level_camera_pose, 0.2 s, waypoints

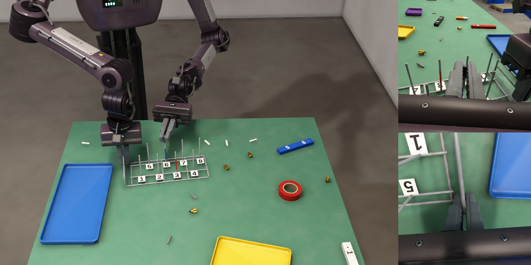R -230 923 1067, -2 100 0, -99 -2 -14, 4. L -107 846 1075, -20 19 -96, -98 0 21, 5. Base. Camera 944, -1 61 79, 100 1 0
R443731517498600500401498486004 L473711519480519404402500521005 B500500500

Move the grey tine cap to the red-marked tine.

R442732517496600500401496486000 L474707518481519404402500519000
